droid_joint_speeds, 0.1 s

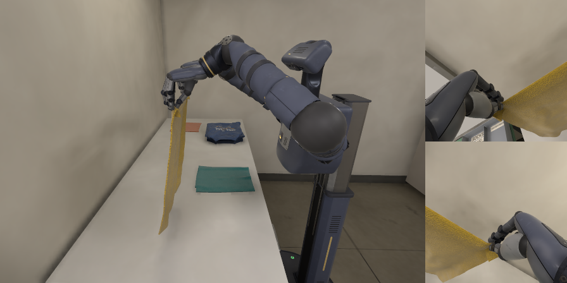R joints 119 19 -74 100 65 -102 76, 524 -15 1327, 33 -1 -94, 94 -3 33, 0, tips 15 40 124, 23 52 126, 7 52 126, -13 47 122, -28 49 110. L joints 132 55 -90 111 79 -80 55, 529 220 1326, 33 -1 -94, -94 4 -33, 0, tips 14 -40 125, 21 -52 126, 6 -54 127, -13 -46 122, -28 -49 109. Torso joints 709. Base. Camera 416 900 1487, 0 -93 -38, -100 0 0

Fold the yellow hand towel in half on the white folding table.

[0.02, 0.00, 0.01, 0.03, 0.01, -0.03, 0.02, 1.00, 0.000, 0.000, 0.000, 0.000, 0.000, 0.000, 0.000, 0.000, 0.000, 0.000, 0.000, 0.000, 0.000, 0.000, 0.000, 0.02, 0.02, 0.01, 0.03, 0.01, -0.02, 0.01, 1.00, 0.000, 0.000, 0.000, 0.000, 0.000, 0.000, 0.000, 0.000, 0.000, 0.000, 0.000, 0.000, 0.000, 0.000, 0.000, 0.000, -0.258, 0.000, 0.00]
